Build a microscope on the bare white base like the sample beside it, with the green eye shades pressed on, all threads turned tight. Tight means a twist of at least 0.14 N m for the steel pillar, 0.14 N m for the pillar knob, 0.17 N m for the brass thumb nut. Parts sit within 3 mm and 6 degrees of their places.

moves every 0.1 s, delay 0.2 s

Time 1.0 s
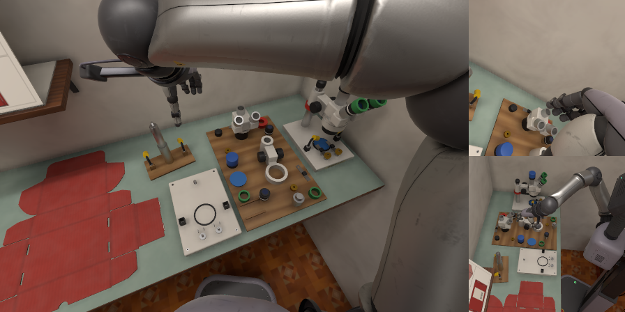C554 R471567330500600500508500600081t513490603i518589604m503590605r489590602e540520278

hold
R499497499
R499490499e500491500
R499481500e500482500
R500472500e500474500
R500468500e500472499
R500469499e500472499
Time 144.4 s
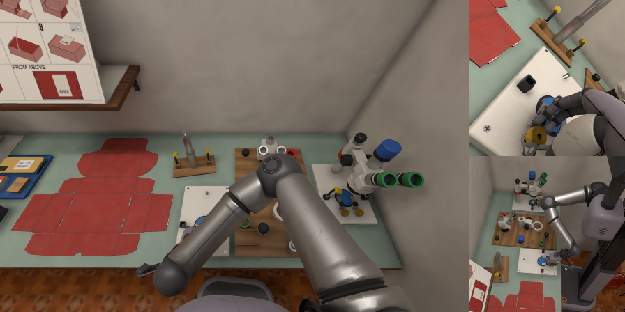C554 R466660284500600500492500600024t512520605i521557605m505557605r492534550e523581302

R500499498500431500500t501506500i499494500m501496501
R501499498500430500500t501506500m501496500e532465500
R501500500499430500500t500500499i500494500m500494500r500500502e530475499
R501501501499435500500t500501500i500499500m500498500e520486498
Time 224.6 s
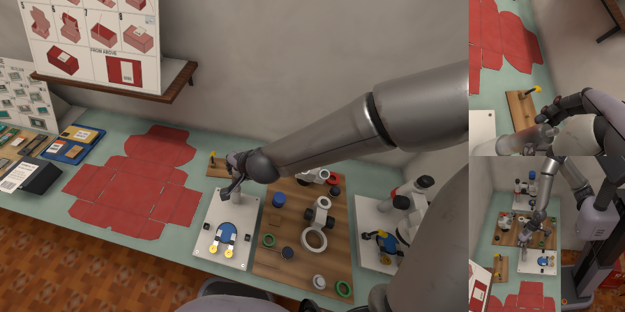C554 R497622320500600500438500579027t513519604i520558605m506559606r492535548e554522277

R501500498500431500500r499500505
R501500498500431500500t500505500i499495500m500495499
R500499498500431500500t500506500m500494499e484522526
R500499499499430500500i500495500m500494500r500500501
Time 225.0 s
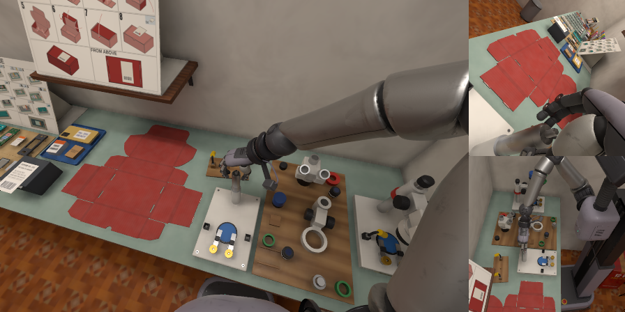C554 R497622320500600501400500508034t513516604i520563605m505563606r491534554e554526282

R500500499499430499500t500504500i500495500m500495500
R500500499499438499500t500499500i500495500m500495500
R499499499499477500500i500495500m500495500
R499499498500520500500t500501500i500499500m500499500e507492493
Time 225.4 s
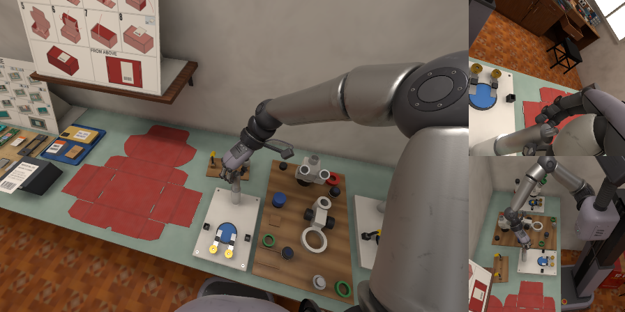C554 R498622320500600501426500432022t513521605i520556605m505556605r491534555e546535291

R500499498500553500500t500509499i499497499m500498499r500500499
R501499498500566500500t501516496i499494498m500495497r500500497
R500499499500569500500t502518494i499492497m499492496
R499499499500570500500t504516495
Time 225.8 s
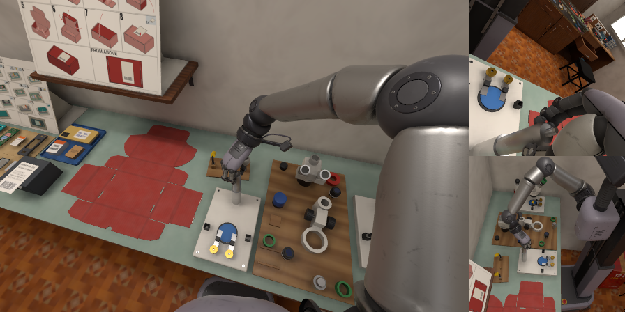C554 R498622320500600500414500448020t512522605i520554605m505555605r491534555e550531287

R499498499500570500500t504517495i499491497m499490497r500500498
R499498498500570500500m500491497r500500498
R499498498500570500500m500492497r500500498
R499499498500570500500t504518495r500500498e497494494
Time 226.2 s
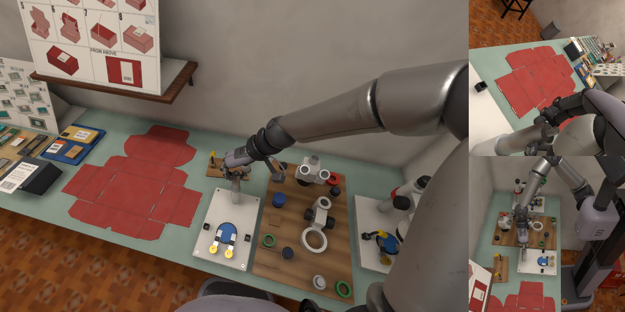C554 R497622320500600500404500527018t512523604i520553605m504553605r491534552e555524279

R499499498500570500500
R500499498500570500500r500501498
R499499498500569500500
R499499498500562500500t503513496i498493498m500494497
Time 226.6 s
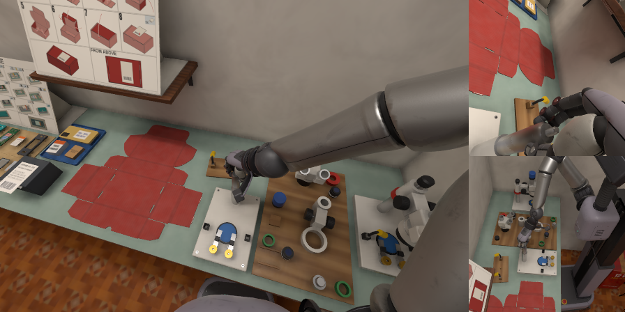C554 R497622321500600500455500589018t512523604i521553605m505553605r491534550e551522278

R498499498500524499500t501504499i499498499m500498499r500499500
R498499498500481500500t500499500i500501500m500501500r500499501
R499499498500448500500t500498500i500502500m500502500
R499499498500434500500t500497500i501503500m500503500
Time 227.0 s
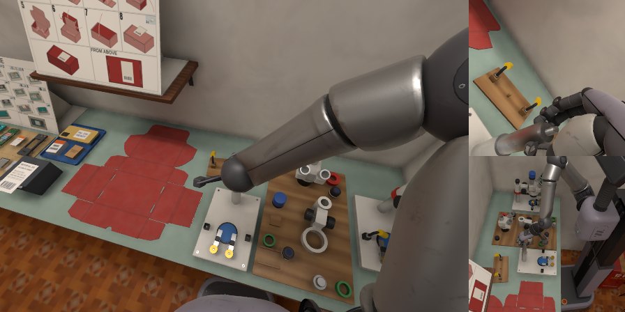C554 R498622320500600500508500600019t512523604i520554605m505555605r491534549e544521279

R499499498501430500500t499496500i500504500m500504500
R499499499501430500500t500495500i500506500m500507500r500500503
R500499499500430500500r500500504
R501500499500430500500m501503500r500500505
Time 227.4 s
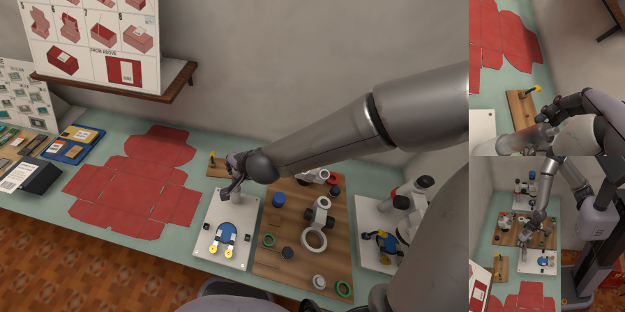C554 R497622320500600500447500585025t512520604i521557605m505558605r491534549e553522278

R501500498499430500500e491514518
R501500498499431500500t500506500i499495500m501496500r500500502
R500500499499431500500m500495500
R499500499500431500500i500495500m500495500e477525527
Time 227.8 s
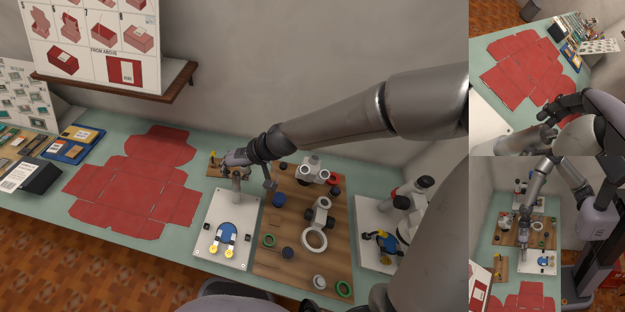C554 R498622320500600501400500508033t512516604i521562605m505563605r491534555e553526282

R500500499500431500500t500502500i500495500m500495500
R499499498500434499500t500499500i500495500m500495500
R499499498499453499500i500495500m500495500
Ri500499500m500495500
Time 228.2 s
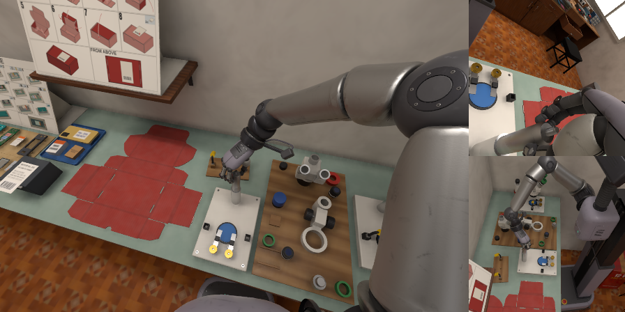C554 R498622320499600501426500433022t512521605i520556605m506556605r491534555e545535291

R500499499499492500500t501507499i499497499m500498499
R501499499t501515497i499495498m500497498r500500498
Rt501517495i499493497m500496497
Rt501515496m499494498r500500497
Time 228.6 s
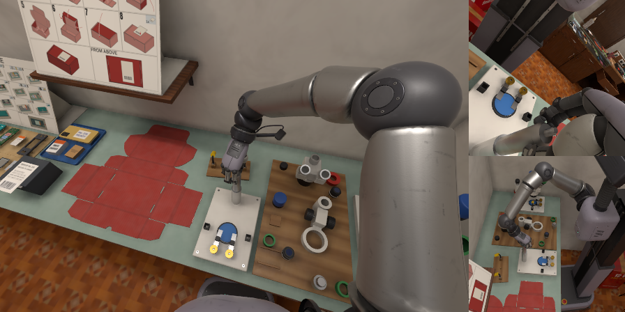C554 R498622320500600500450500413020t513521605i520554606m505554606r491534555e542537293

R499499498500512500500t501515495i499491497m499492497
R499499498500534500500t501515496r500500498
R499499498500554500500r500500498e524479482
R500499498500565500500t503516495i498492498r500500498
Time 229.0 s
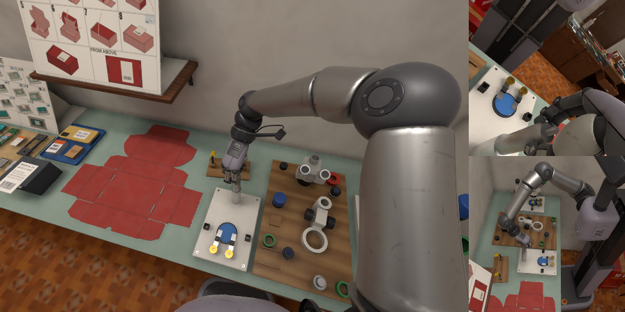C554 R498622320500600500444500417018t512523604i520553605m505553605r491534552e544536291

R499499499500569500500t504517495r500500498
R499499499500570500500t505518495i498492498r500501498
R499499499500570500500r500501498
R499499499500570500500r500501498
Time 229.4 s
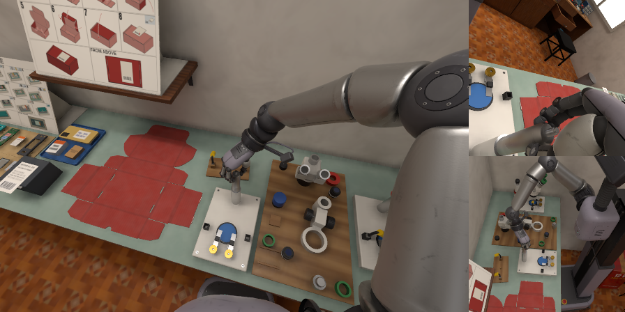C554 R497622320500600500403500476018t511523604i520553605m505553605r491534550e552528284

R499499499500570500500
R499499498500570500500e502492491
R500499498500569500500i499491497r500501499
R500499498500569499500e479497504
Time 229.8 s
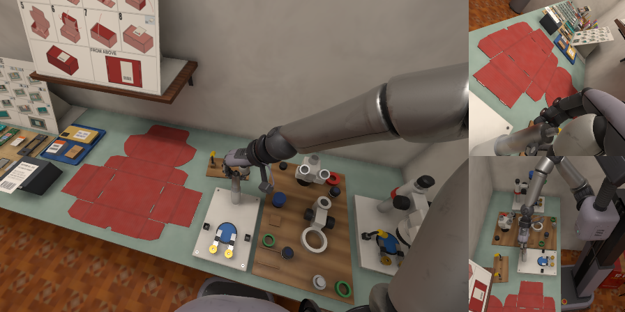C554 R497622321500600500417500556018t511523604i520553605m505553605r491535548e555523278

R499499498500569499500
R499499498500570499500
R499499498500545500500t502509498i499495499m500496499
R498499498500501500500t499500500i500499500m500499500
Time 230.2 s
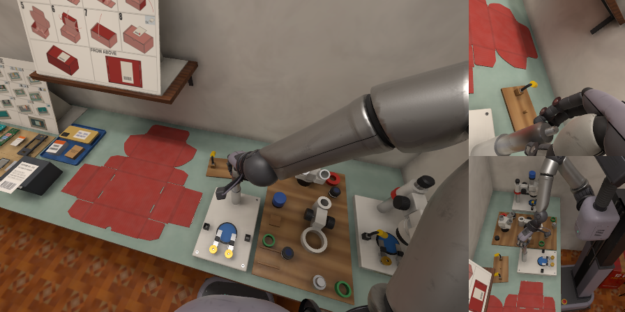C554 R498622320500600500484500599018t512523604i520554605m505554605r491536547e546521279

R499499498500462500500t500498500i500501500m500501500
R499499498500439500500t500497500i500502500m500502500
R499500498500432500500t500496500i500504500m500504500
R499500498501430500500t500494500i499508500m500507500r500499502
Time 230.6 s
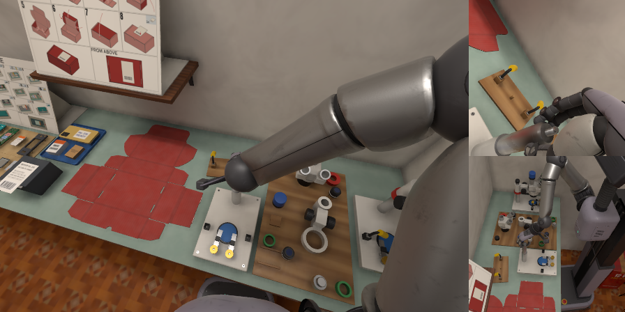C554 R498622320500600500485500599021t512521605i521555606m504555606r491536547e549522278

R499499499501430500500t501496500m501507499r500498505
R500499499500430500500i500504499m501504499r500498506
R501500499500430500500r500499505e491510514
R501500499499430500500r500500504
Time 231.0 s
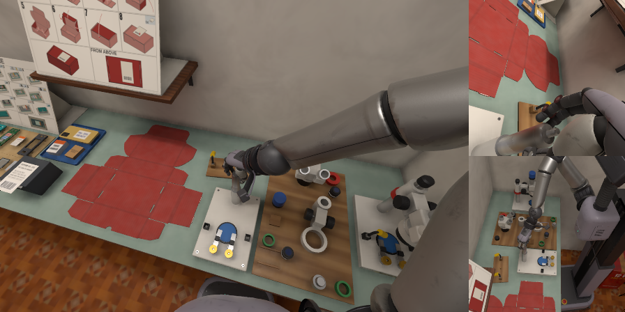C554 R497622321500600501417500556033t512517604i520563606m505562605r491534550e555523278

R500500498499431500500t500506500i500496500m500496500r500500503
R500500498499431500500t500505500
R500500498500431500500t500505500m500496500
R500500499500431499500t500504500i500496500m500496500e470525525
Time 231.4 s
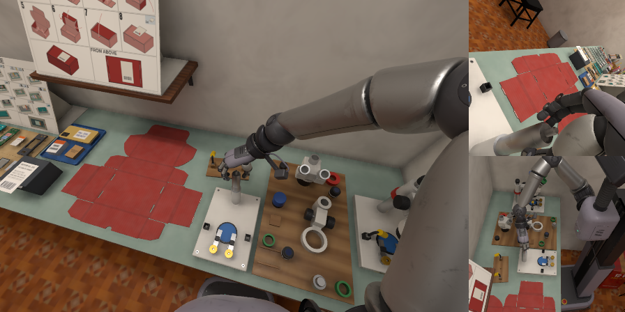C554 R498622320500600501403500477030t512519604i520561605m505561605r491534555e550529286

R500499499499455499500t500499500i500496500m500496500
R499499499499499499500i500496500m500496500
R499499498499538500500i500496500m500496500
R500499498500561500500i500495500m500496500
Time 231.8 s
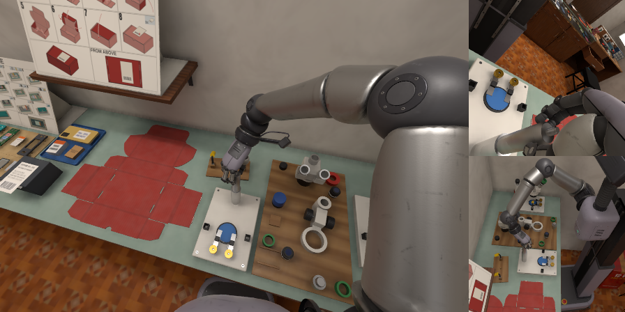C554 R498623320500600500438500421023t513521605i520556605m505556605r491534555e544535291

R500498498500568500500m500496500e524474473
R500499499500570500500t501505499i499499499m500499499
R499499500500570500500t501511498i499497499m500496498r500500498
R500499500500570500500t502517496i499495498m499493497
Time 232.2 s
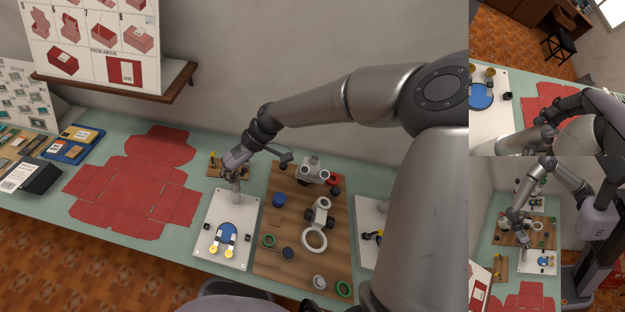C554 R497622320500600500403500476021t512519605i521552605m505554606r491534555e552527284

R500499500500570500500t502517495i499494498m499492497r500500497
R500499500500570500500t502517495i499493498m499491497e506494492
R500499500500569499500m500490496r500500498
R501499500500569499500i499493498r500500498
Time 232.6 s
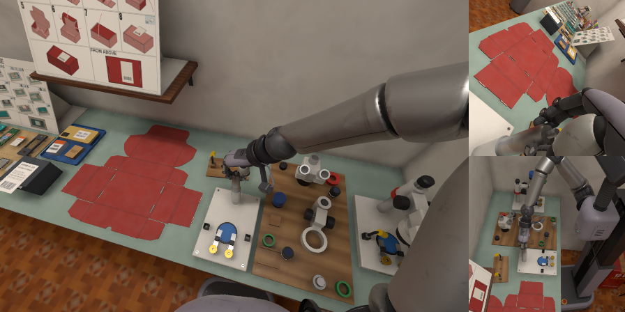C554 R497622320499600499417500555018t512523604i520552605m505554605r491534553e555523278

R501499500500569499500r500500498
R502499499501570499500e454498508
R502499498501558499500t508516496m499489496r500501498
R502499498501536499500
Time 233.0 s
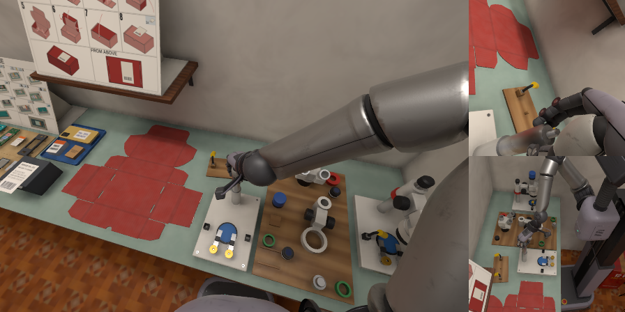C554 R497623320499600499483501599017t508523604i521550605m506555606r491534551e546522280

R503500498500516499500t509515496m499486494r500501498
hold
hold
Rt502512496r500501499
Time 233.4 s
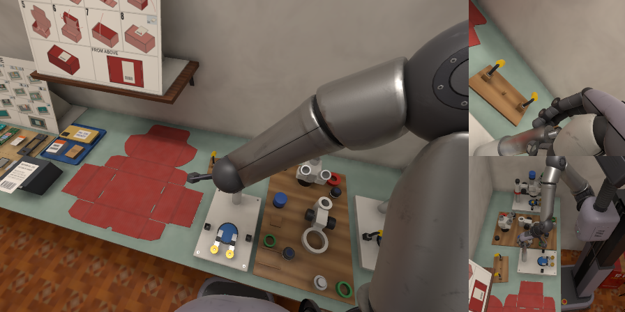C554 R498622320500600500523500597015t511525604i521549604m506557606r491535549e541522280

R504500498500497500500t500509498i499497499m498489496
R504499498500478500500t500503500i500499500m499496499
R504499499500456500500t500499500i500501500m500501500r500499501
R504500498500439500500t500498500i500502500m501502500
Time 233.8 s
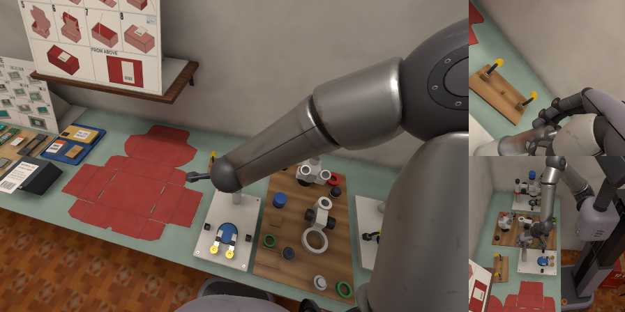C554 R497622320500600500522500598014t515526604i520549604m506557606r491536548e541522280

R504500498500432500500t498497500i500503500m501504500
R502500499500429500500t498496500i500503500m501505500
R501500499501428500500t497492500i500509500m500505500r500499503
R500499499501428500500t497492500i499511500m499503499r500499505
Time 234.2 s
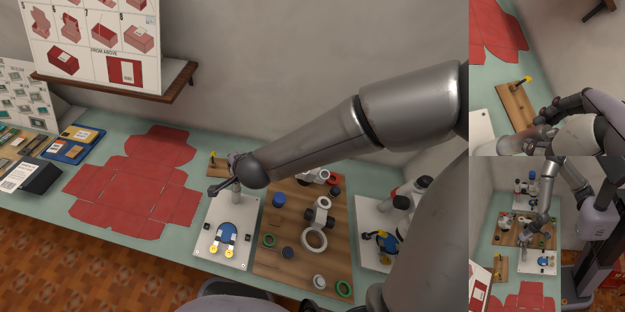C554 R497622320499600499457500590021t516523604i521554605m507560606r491535548e554522278

R501499499501429500500t498495500i499508500e494507510
R501500499500430499500t499499500i499502500m499500499r500500504
R501500499500430500500
R501500499500430500500
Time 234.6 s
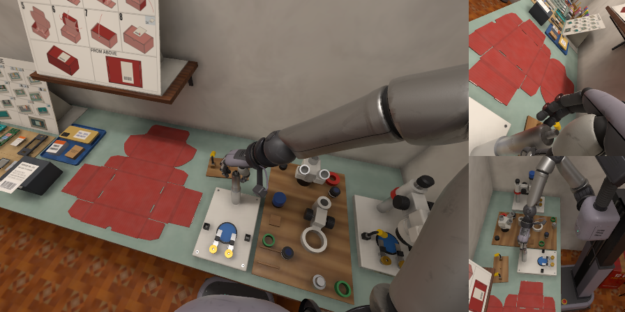C554 R497622320500600500404500528035t513515604i520563605m506563605r491534553e553525281

R501500499499431500500r500500501e478525526
R501500499499431499500
R500499499499435499500
R500499499499454500500
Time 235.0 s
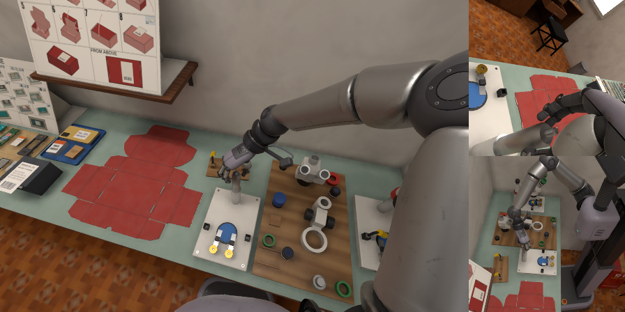C554 R498623320500600501414500449034t513516604i520562605m506563605r491534555e547532289

R500499498500476500500
R500499498
R500499498500498500500
hold
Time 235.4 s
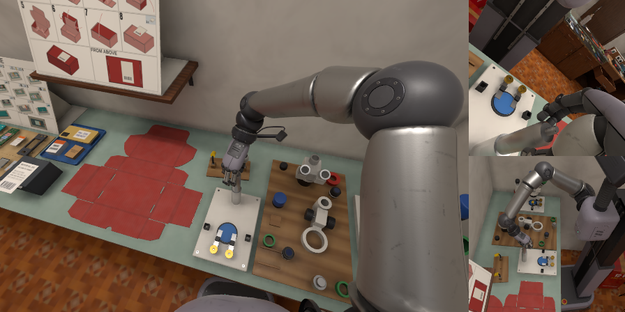C554 R498622320500600500450500414034t513516604i520562605m506563605r491534555e542537292

hold
hold
Rt500505500i500495500m500495500
R499499500
hold
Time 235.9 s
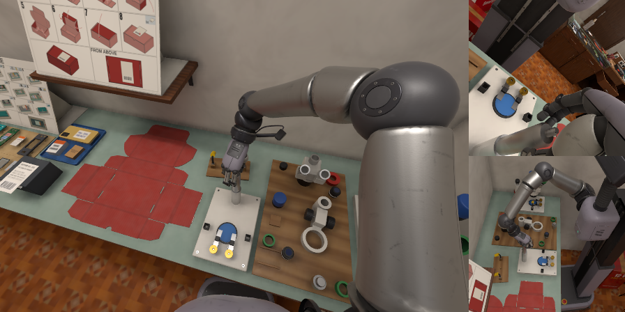C554 R498622320500600500450500413034t513516604i520562605m506563605r491534555e542537293

Rt500504500i500495500m500495500
Rt500504500m500495500
Ri500495500m500495500
Rt499500500i500499500m499500500
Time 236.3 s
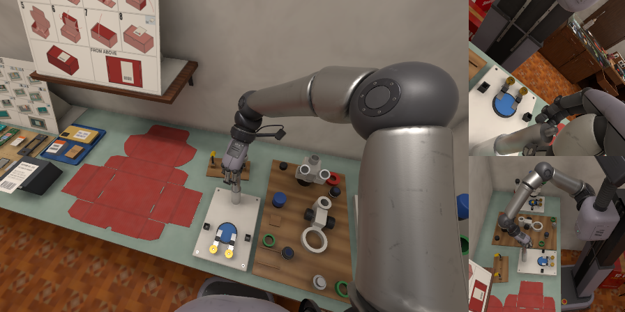C554 R498622320500600500450500413022t513521604i520556605m506557605r491534555e541537293

Rt501513496i499494498m499494497r500500499
Rt503527490i498488496m499489495r500500497
Rt504535483i497483493m499484492
Rt504533484
Rt504533484i497482493m500484492r500500498
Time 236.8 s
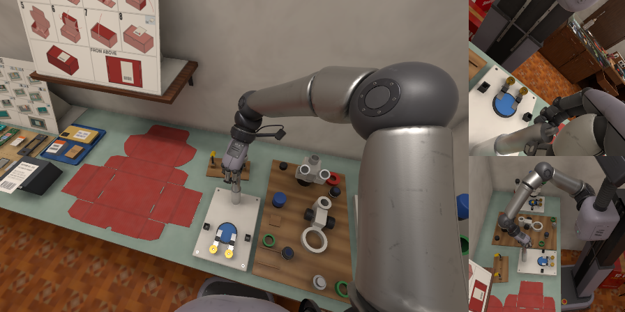C554 R498622320500600500450500413017t513524604i520554605m504554604r491534553e541537293

Rr500500498
R498499498m501484493r500500498
Rt503533484r500500498
hold
R498500498500504499500r500501498
R498500498500511499500
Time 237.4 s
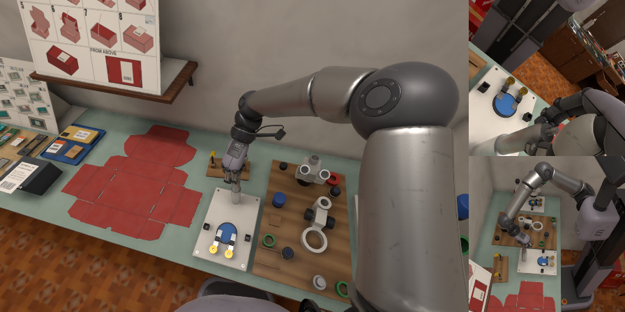C554 R498622320500600500450499413017t513524604i519553605m505554605r491534550e541537293

R498500498500517500500
R498499498500521500500r500501498
R498499498500522500500
R498499499500523500500e508490492
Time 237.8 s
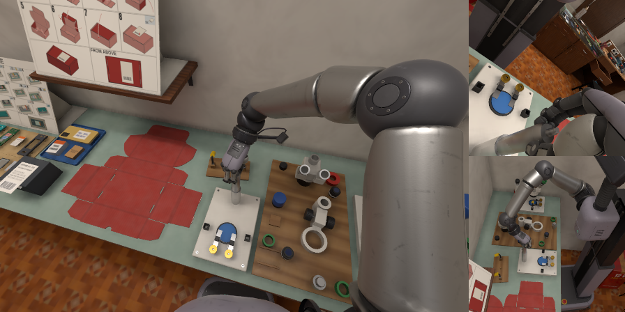C554 R498622320500600500437500422017t510524604i519552605m506554605r491535548e544535292

R497499499501523500500t509534484i498485494m499483492r500501500
R497499500501523500500
R497499500500519500500
R497499500500512500500t514534484
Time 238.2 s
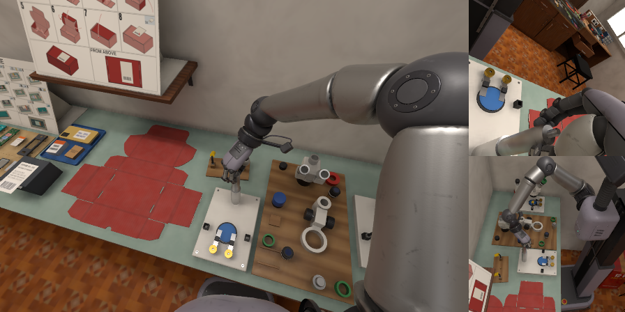C554 R498622320500600500419500441016t506524603i520550604m507554605r491536547e547532289

hold
R497499501t517534483m496482491
hold
hold
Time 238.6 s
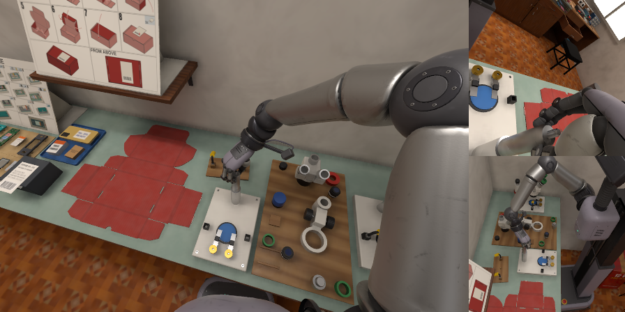C554 R498622320500600499414499449015t504524603i520550604m508555605r491536547e548531288

R497499500501509500500t518534483
R497499500501516500500
R497499500500522500500
R497499500500524500500t517535482i497486494m502484492
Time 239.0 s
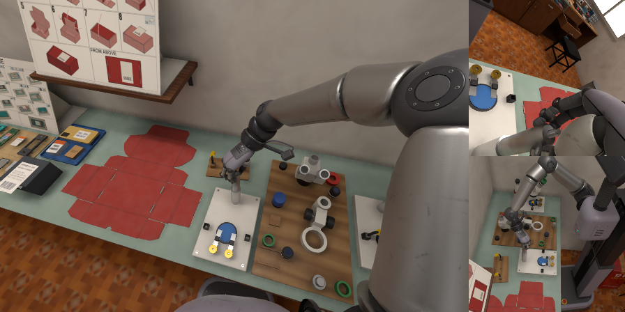C554 R498622320500600500410500455015t506524604i520551604m503554605r491536547e549530287

R497499500500525500500
R498499499500524500500
R498499499500517500500t519535482i497484493m499484492
R499499498500510500500
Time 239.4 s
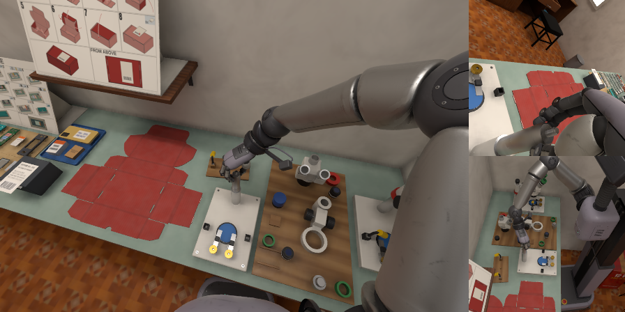C554 R497622320500600500402500481015t506524603i520551605m507553604r491536547e551528284

Rt521535481m497483491
hold
hold
Rt516528488i496488495m496485493
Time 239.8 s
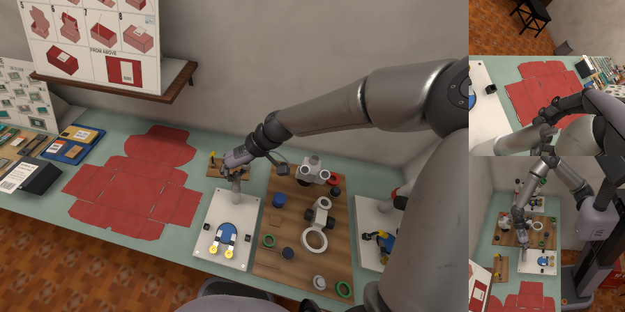C554 R498622320500600500401500489015t506525603i522551604m509553604r491536547e552527283

Rt507510498i498496499m498495498
Rt500499500i500501500m500501500
Rt501498500i501502500m501502500
Rt502497500i501503500m501503500
Rt502497500i500504500m501504500
Rt506492500i499509500m499509500r500499503
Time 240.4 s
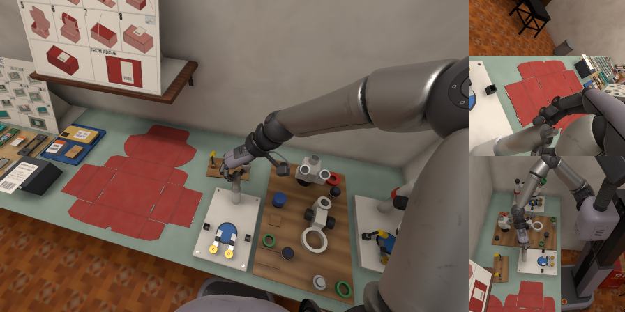C554 R497622320500600500401500489019t503522603i522553605m508555605r491536547e552527283

Rt507493501m498506501r500499504
R499499500t506496501i498506501m497503501r500499504
Rt503500501r500499504
Rr500499504
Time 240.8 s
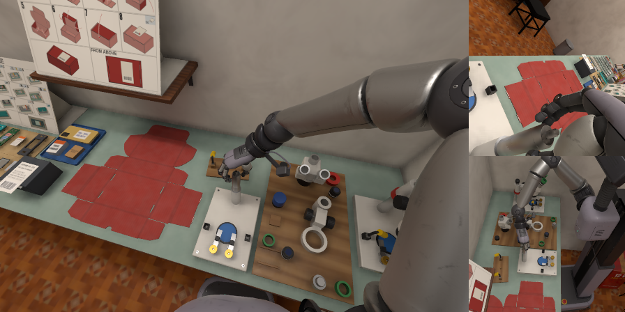C554 R497622320500600500401500489034t510515604i521561605m507563605r491535550e552527283

Rt501501500
R500497500r500499502
R500489500
R500478501
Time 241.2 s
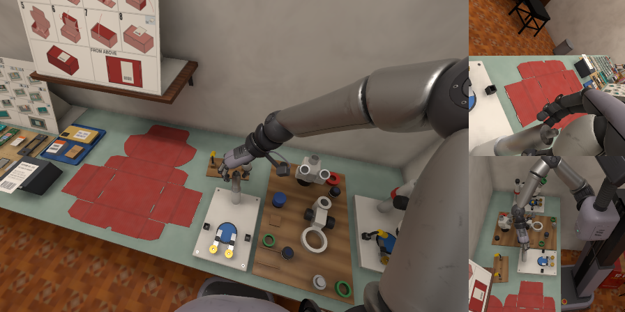C554 R497622320500600500401500489034t512516604i520562606m506562606r491534554e552527283

R499466502
R497460504500501500500e491480481
R492467512500502499500e486486489
R486480523500503499500e482498502
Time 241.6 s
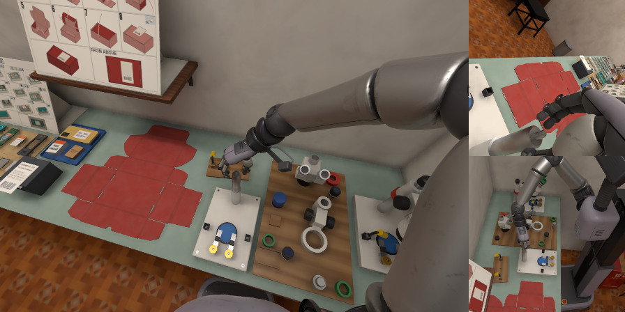C554 R498615321500600500401500489034t512516604i520562606m506562606r491534555e552522279

R479499537500504500500e477513520
R474514548500506500500
R471527554500506500500
R470534554500507500500
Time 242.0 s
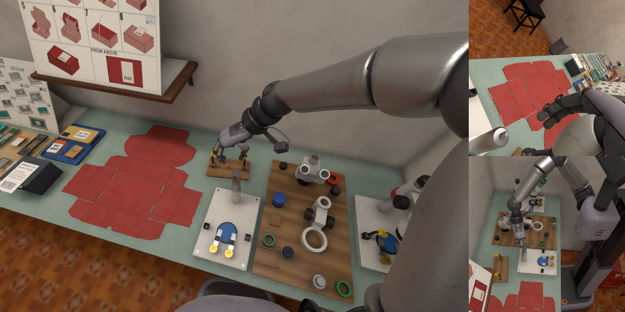C554 R493609330500600500400500493034t512516604i520562606m506562606r491534555e544524283

R470539551501507500500
R472543549501507500500
R474548546501507500500
R477552541501506501500
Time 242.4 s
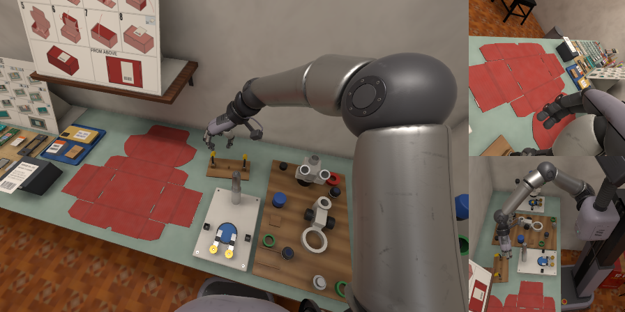C554 R483620347500600499400501501034t512516604i520562606m506562606r491534555e533541295

R483551531501506501500
R489545520501505500500
R494530509
R497515503501502500500
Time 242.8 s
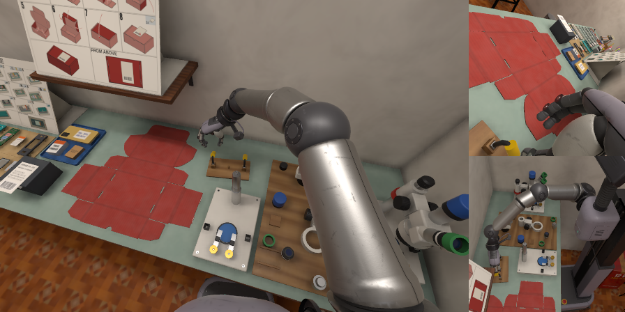C554 R476637361500600499400500508034t512516604i520562606m506562606r491534555e525563301

hold
hold
hold
hold
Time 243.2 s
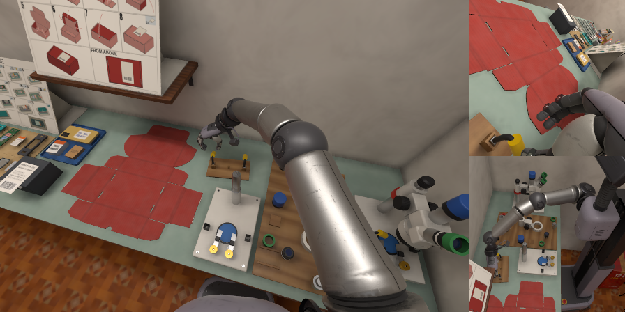C554 R475643362500600500401500510034t512516604i520562606m506562606r491534555e524567302

hold
R500499499
R501499499
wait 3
R500513501
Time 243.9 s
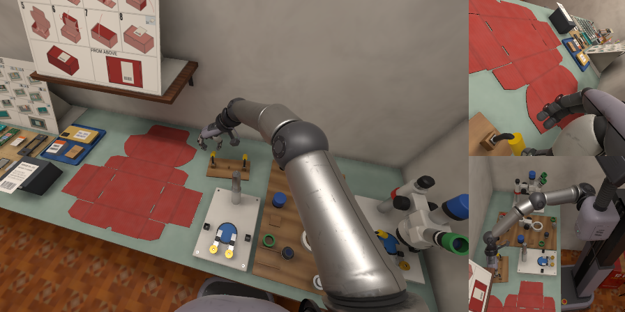C554 R475643362500600500401500510034t512516604i520562606m506562606r491534555e524567302

R500526502500501500500
R500531502
R500525501
R500515500
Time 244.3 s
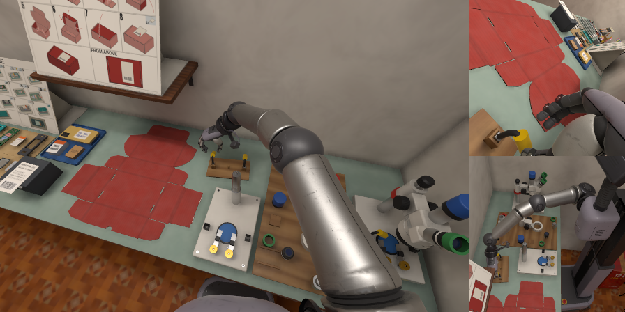C554 R475649363500600500401500511034t512516604i520562606m506562606r491534555e523574302

hold
hold
Rt500504500i500494499m499495499
Rt500505500m499494499
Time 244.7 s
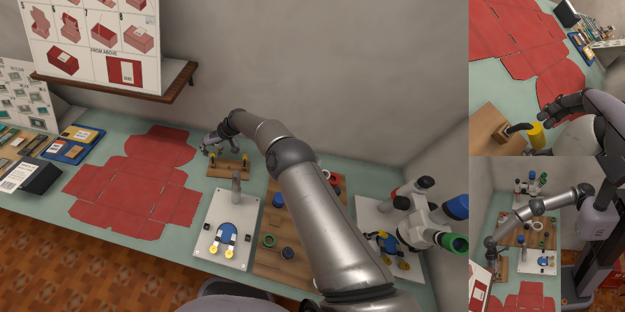C554 R475653363500600500401500511034t512516604i520562606m506562606r491534555e523578302

Ri500494500m500494500
Rt500504500i500496500m500495500
Rt500504500i500496500m500496500
Rt500504500i500495500m500495500
